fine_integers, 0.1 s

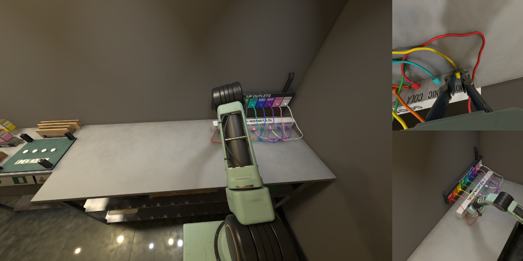R 715 -111 50, 48 0 -88, 1 100 0, 14. Base. Head -4 44. Camera 0 130 756, 72 -5 -69, -7 -100 0
71497,-11132,4964,112,26405,-14,1426,0,0,0,-689,7671

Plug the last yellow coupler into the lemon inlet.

73399,-11163,5364,215,25969,-80,0,24,-3,1,-661,7694
